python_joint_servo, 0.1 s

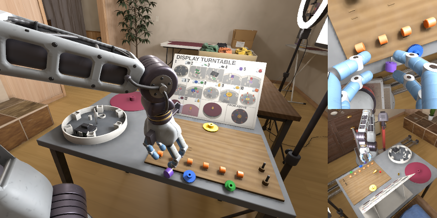R joints 31 -24 132 6 59 58, 556 -130 822, 23 -4 -97, -3 -100 3, 34, tips 18 -25 147, 18 25 147, -18 25 147, -18 -25 147. Torso joints 62. Base. Camera 246 -306 1168, 75 47 -48, 55 -83 5
arm.servo_j([0.538, -0.413, 2.301, 0.103, 1.036, 1.020])
arm.gripper.move(0.034)
arm.move_thumb(0.018, -0.025, 0.147)
arm.move_index(0.018, 0.025, 0.147)
arm.move_middle(-0.018, 0.025, 0.147)
arm.move_ring(-0.018, -0.025, 0.147)
torso.move(0.062)
base.move(0.000, 0.000, 0.000)

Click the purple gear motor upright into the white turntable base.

arm.servo_j([0.602, -0.376, 2.327, 0.130, 0.969, 1.036])
arm.move_thumb(0.018, -0.026, 0.147)
arm.move_middle(-0.018, 0.024, 0.147)
arm.move_ring(-0.018, -0.024, 0.147)
